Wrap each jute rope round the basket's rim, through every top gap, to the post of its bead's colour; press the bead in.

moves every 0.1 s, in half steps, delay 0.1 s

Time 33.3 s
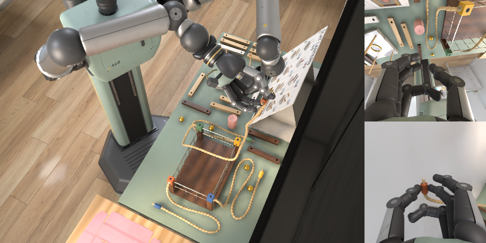C558 R536713398571537440448585491011t500483647i523524647m500512647r477479597e412682420 L531804464456589514445486417015t500516645i523481646m500484647r477522598e553713526

hold
R494498498
hold
hold
R499498504 L499498504
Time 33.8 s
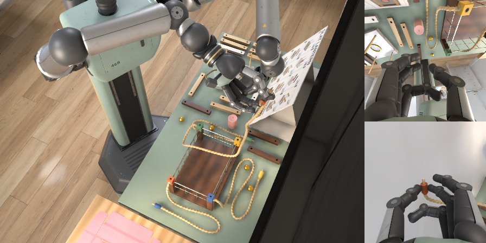C558 R536713397570538440448585492011t500483647i523524647m500512647r477479597e414682421 L531804464456589514445486417015t500516645i523481646m500484647r477522598e553712526

hold
hold
hold
hold
hold
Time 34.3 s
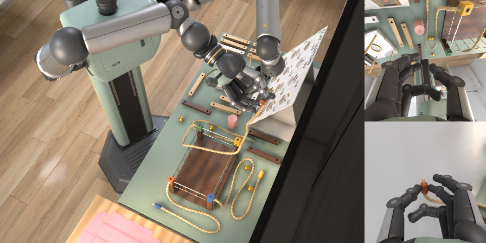C558 R536713397570538440448585492011t500483647i523524647m500512647r477479597e414682421 L531804464456589514445486417015t500516645i523481646m500484647r477522598e553713526

R471542529524520494500
R443588555549540489500e528502526
R432606566557550489500e524486548
R431604564557552489500e513476558
R427606555557552489500e505474551
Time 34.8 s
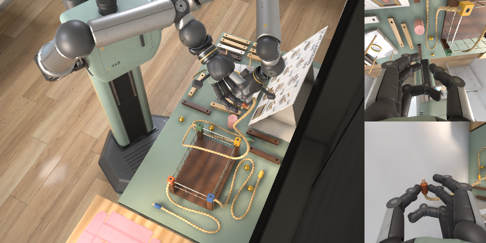C558 R525731408556554437458584535011t500483647i523524647m500512647r477479597e417681426 L531804464456589514445486417015t500516645i523481646m500484647r477522598e553713526

R423606545555550490500e497484526
R420606536555548490500e492496500
R421608532555546490500e491512464
R423608533555546490500e495530436 L497496497501500498500
R430608535554546492500e498544423 L494496492502500499500
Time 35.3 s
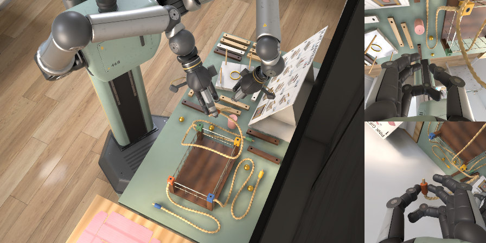C558 R502764421535581453497551586011t500483647i523524647m500512647r477479597e415680425 L531803464457589514445486417015t500516645i523481646m500484647r477522598e553712526

R447606533548542492500e507554429 L490492483505500497500
R465608538544538491500e516562436 L487488473505500495500
R484610541539534492500e529568446 L481482462508500494500
R503604542535530493500e538572459 L477478454510500494500
R511604542533528494500e541578464 L476478450510500492500
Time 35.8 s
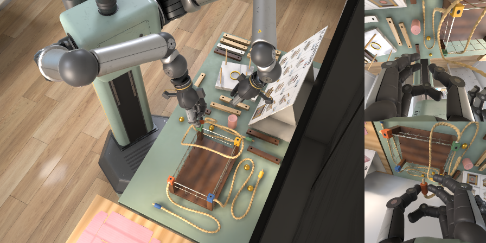C558 R495791431529592474529517594011t500483647i523524647m500512647r477479597e418692412 L528801457460590519445493417015t500516645i523481646m500484647r477522598e550709517

R512598539529526493500e538578469 L478478450510500492500
R505562526518516495500 L484484469507500496500
R499518510507504498500 L490494491
R497498503 L495498503
hold
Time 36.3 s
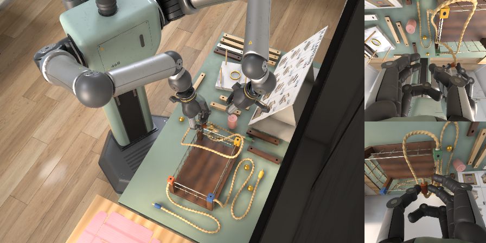C558 R497808438529595486543500590011t500483647i523524647m500512647r477479597e426707406 L525797449463590524445500417015t500516645i523481646m500484647r477522598e545705504

R498496499500500500500
hold
L497498497
L497498497
hold
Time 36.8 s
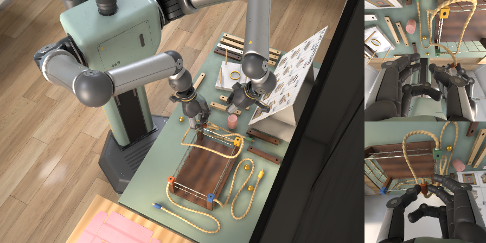C558 R497808438529595486543500590011t500483647i523524647m500512647r477479597e425707406 L525797448463590524445500417015t500516645i523481646m500484647r477522598e545705503

hold
hold
hold
hold
hold
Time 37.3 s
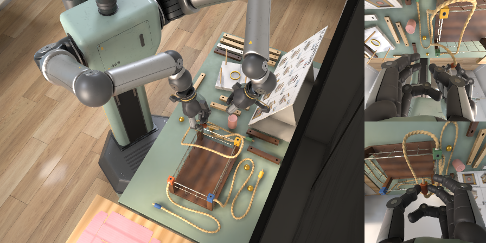C558 R497808438529595486543500590011t500483647i523524647m500512647r477479597e425707406 L525797448463590524445500417015t500516645i523481646m500484647r477522598e545705503

hold
hold
hold
hold
hold
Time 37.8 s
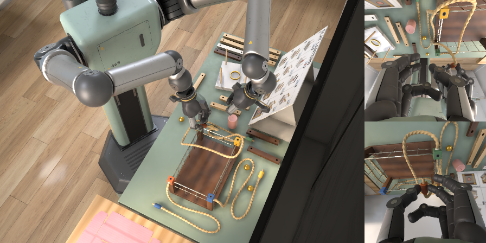C558 R497808438529595486543500590011t500483647i523524647m500512647r477479597e425707406 L525797448463590524445500417015t500516645i523481646m500484647r477522598e545705503

hold
hold
hold
R500446492485488500500 L503504518496500501500
R505394483470474502500 L509512536493500504500
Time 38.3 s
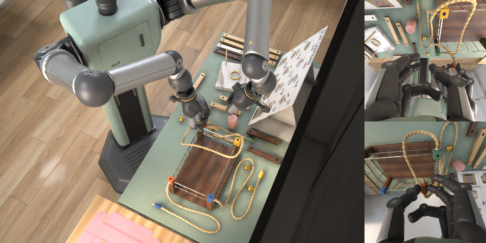C558 R498804436529594484540503592011t500483647i523524647m500512647r477479597e425704407 L525798449463590523445499417015t500516645i523481646m500484647r477522598e546706505

R509372484464470504500e480414559 L513514545492500506500
R508374486464470504500e475420562 L513514545490500506500
R505376481464470504500e470428558 L514514539491500504500
R503378476464470503500e465436553 L511514534493500504500
R502380471464470503500e461442550 L509510527495500503500
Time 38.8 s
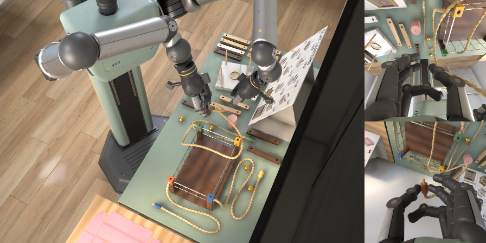C558 R500770431534586462512536592011t500483647i523524647m500512647r477479597e416682422 L529802460458589516445489417015t500516645i523481646m500484647r477522598e551711520

R500384471464470504500 L506508522495500503500
R496384470463470506500 L502504517
R492386469463470506500 L501502511
R491386466463470506500e447464533
R489392464463470506500e446470529
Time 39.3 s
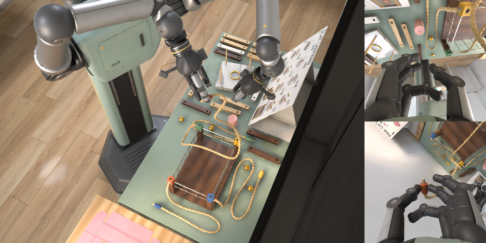C558 R500742423542574447487562577011t500483647i523524647m500512647r477479597e406672431 L531804464457589514445486417015t500516645i523481646m500484647r477522598e553712525

R489394466465470507500e449476521
R488396468467472507500
R487400472469476506500
R487402473472478505500 L498498501
R484406475474478503500
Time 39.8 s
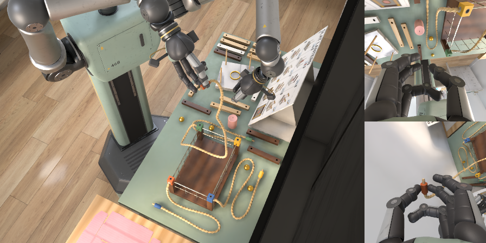C558 R498711413553558439465581546011t500483647i523524647m500512647r477479597e388665437 L531804464457589514445487417015t500516645i523481646m500484647r477522598e553712525

R485414477476480504500e459492507
R489446487485488502500
hold
R498498501
hold
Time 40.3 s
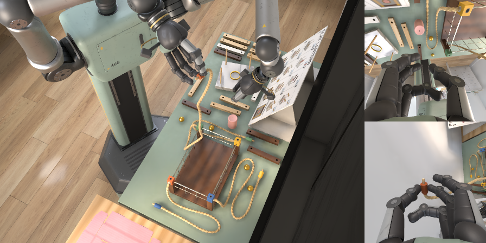C558 R496699410558552438459585533011t500483647i523524647m500512647r477479597e382664438 L531804464457589514445487417015t500516645i523481646m500484647r477522598e553712525

hold
hold
R494500500
R492500500 L493496502
hold
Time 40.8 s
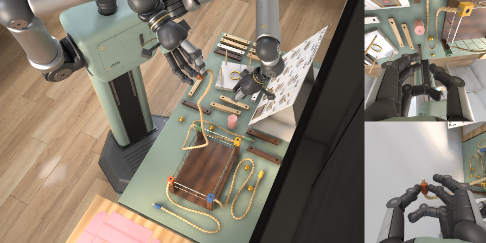C558 R496699409558552438459585533011t500483647i523524647m500512647r477479597e382664437 L531804464457589514445487417015t500516645i523481646m500484647r477522598e553712525

hold
hold
hold
hold
hold
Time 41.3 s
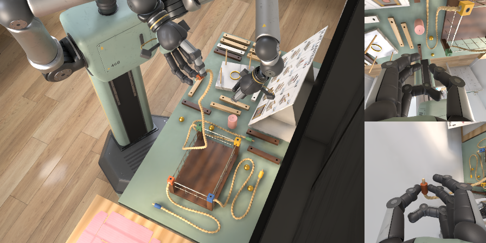C558 R496699409558552438459585533011t500483647i523524647m500512647r477479597e382664437 L531804464457589514445487417015t500516645i523481646m500484647r477522598e553712526

hold
hold
hold
hold
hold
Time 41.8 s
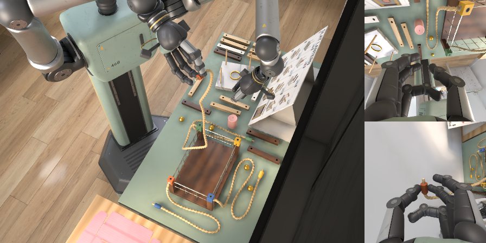C558 R496699409558552438459585533011t500483647i523524647m500512647r477479597e382664437 L531804464457589514445487417015t500516645i523481646m500484647r477522598e553712526

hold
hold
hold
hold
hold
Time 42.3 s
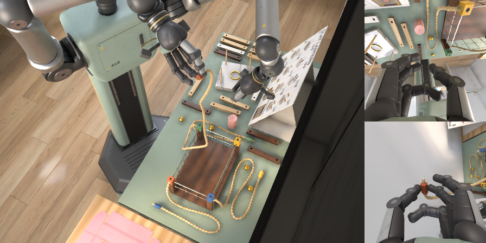C558 R496699409558552438459585533011t500483647i523524647m500512647r477479597e382664437 L531804464457589514445487417015t500516645i523481646m500484647r477522598e553712526

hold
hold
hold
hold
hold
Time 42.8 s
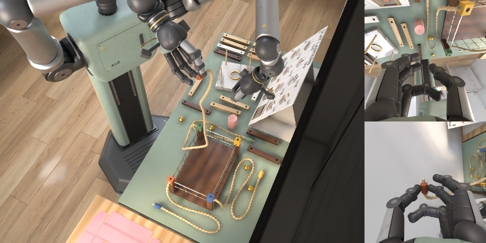C558 R496699409558552438459585533011t500483647i523524647m500512647r477479597e382664437 L531804464457589514445487417015t500516645i523481646m500484647r477522598e553712526

R511534484506506500500
R523568471513512497500
R523584469516512496500
R511584476516512496500
R491580487516514496500e521514475
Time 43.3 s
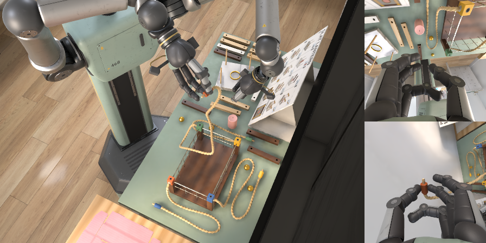C558 R501714404555557439464582544011t500483647i523524647m500512647r477479597e388667432 L531804464457589514445487417015t500516645i523481646m500484647r477522598e553712525

R476580497516514496500e513512477
R464582504518514497500e505514472
R457584507518516497500 L498498501
R457586507520518495500
R460586510522516496500
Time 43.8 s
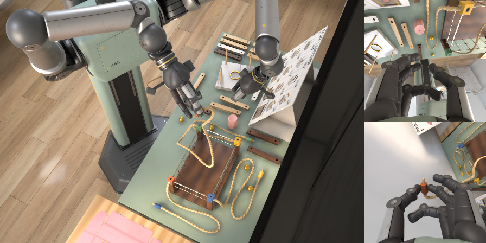C558 R493737404548564441474575561011t500483647i523524647m500512647r477479597e391670425 L531803464457589514445486417015t500516645i523481646m500484647r477522598e553712526

R462586510522516496500
R464580509519518497500e513520475
R478548506513512499500e509510488
hold
hold
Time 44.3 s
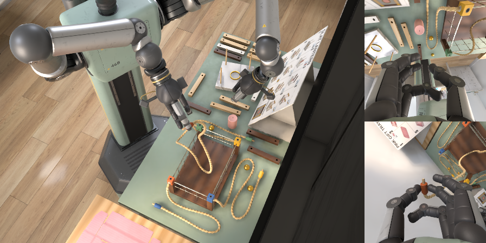C558 R486755406543572445485565574011t500483647i523524647m500512647r477479597e393675418 L531804464457589514445487417015t500516645i523481646m500484647r477522598e553712526

hold
hold
hold
hold
R500498500
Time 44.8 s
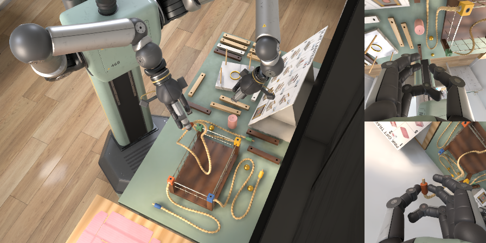C558 R486755406543572446485565574011t500483647i523524647m500512647r477479597e393675418 L531804464457589514445487417015t500516645i523481646m500484647r477522598e553712526

hold
hold
hold
hold
hold
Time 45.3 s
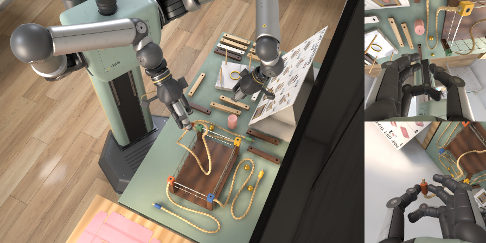C558 R486755406542572446485565574011t500483647i523524647m500512647r477479597e393675418 L531804464457589514445487417015t500516645i523481646m500484647r477522598e553712526

hold
hold
hold
R496540513516512496500
R497582526531526492500
R498598531538530492500
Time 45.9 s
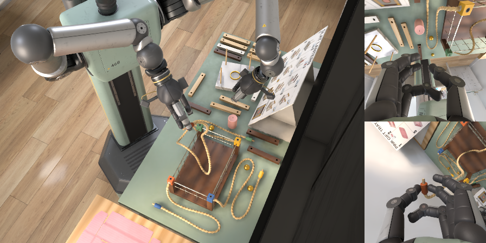C558 R486758407541574447488562578011t500483647i523524647m500512647r477479597e394676417 L531803464457589514445487417015t500516645i523481646m500484647r477522598e553712526

R500594531535530493500e544542469 L497498497
R503590536535530493500e545542473 L492494492
R507586543533528493500e547546473 L490490485502502499500
R513578549531526492500 L486486475505500495500
R517574550529524493500 L484484467508500494500
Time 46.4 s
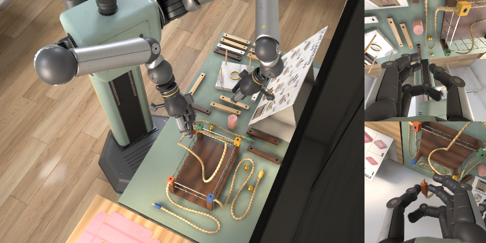C558 R488786418534587465519530593011t500483647i523524647m500512647r477479597e410690407 L530802462458589515445488418015t500516645i523481646m500484647r477522598e552711521

R522568556529522493500 L481482462510500494500
R525566559529522493500 L481482457510500494500e475476433
R527564559526522495500 L479480457508500494500
R524560556524520494500 L480480459508500494500
R513536537516512496500 L488488476
